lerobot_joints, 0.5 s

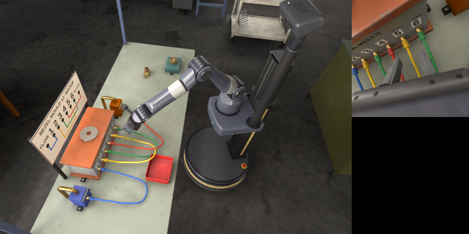R joints -20 53 59 -31 44 -114, 718 151 962, 53 -19 -83, -46 -88 -9, 40. Torso joints 503. Base. Camera 587 869 1975, -13 -60 -79, -99 16 4
{"j1.pos": -19.7, "j2.pos": 52.9, "j3.pos": 59.3, "j4.pos": -30.7, "j5.pos": 44.5, "j6.pos": -113.7, "grip.pos": 36, "t1.pos": 502.6, "forward.pos": 0.0, "left.pos": 0.0, "turn_left.pos": 0.0}

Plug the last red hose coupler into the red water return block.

{"j1.pos": -20.9, "j2.pos": 48.7, "j3.pos": 75.1, "j4.pos": -58.4, "j5.pos": 48.9, "j6.pos": -76.7, "grip.pos": 41, "t1.pos": 502.7, "forward.pos": 0.1, "left.pos": -0.1, "turn_left.pos": 0.0}
